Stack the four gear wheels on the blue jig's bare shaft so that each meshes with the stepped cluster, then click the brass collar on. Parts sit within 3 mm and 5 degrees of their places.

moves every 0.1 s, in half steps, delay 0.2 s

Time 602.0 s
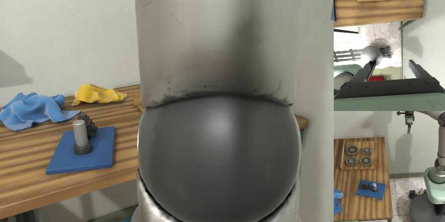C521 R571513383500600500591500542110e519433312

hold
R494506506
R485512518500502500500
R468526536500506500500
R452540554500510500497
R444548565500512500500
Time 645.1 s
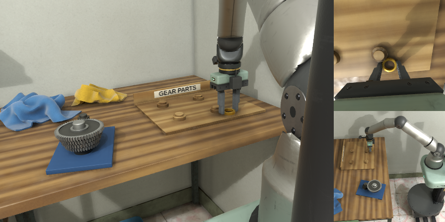C521 R550586464500600500593500538041e540475391

R447440473500494500500
R424458462500492500500
R410474456498490501500
R407484453498490501500
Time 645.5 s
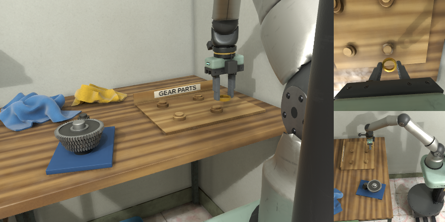C521 R544573460500600501592500540041e537466384

R407488453500490500500
R407488453500490500500
R407488453500490500500
R405488455500490500500
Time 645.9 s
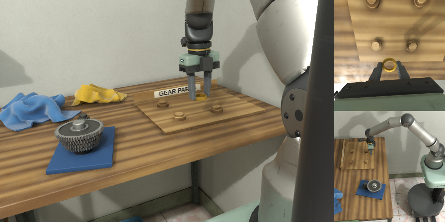C521 R521568448500600500588500548041e526457373

R405488454498490501500
R407490453498490501500
R407488453500490500500
R407486453500490500500
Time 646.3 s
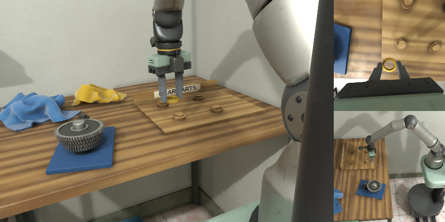C521 R502566439500600500584500554041e520454368

R407488453500490500500
R407488453500490500500
R407488453500490500500
R405488454498490501500e460504473
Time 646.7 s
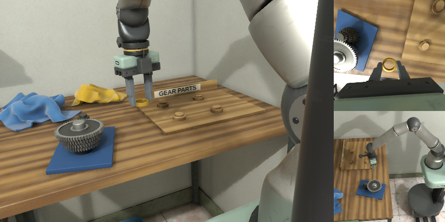C521 R479563427500600500579500561041e511452360

R405490454498490501500
R409496454500490500500
R422506461500492500500
R437516468500494500500
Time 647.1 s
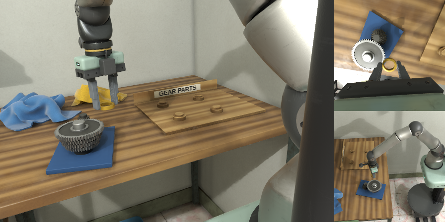C521 R458560416500600500574500567041e502454354

R463522483501496502500
R487522494
R499514498
R500504500
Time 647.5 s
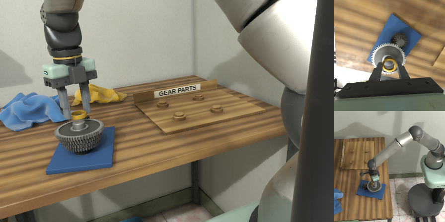C521 R446563410500600500571500570041e498456354

hold
hold
R501504502
R501510502
R500514500
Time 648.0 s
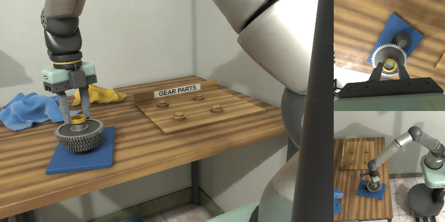C521 R446565410500600500571500570041e497457354

R502514499
R500516500
R500516500
R501514502
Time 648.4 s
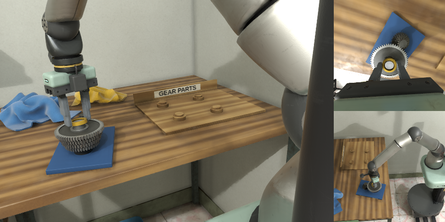C521 R447568410500600500571500570041e496458355

R501516502501500497500
hold
hold
R501502502
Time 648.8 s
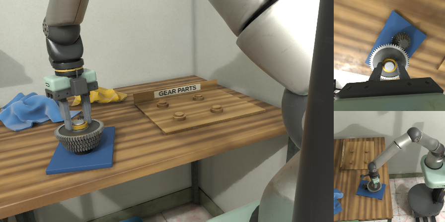C521 R447570410500600500571500570041e496459355

R501498502
hold
hold
R501498502500500500514
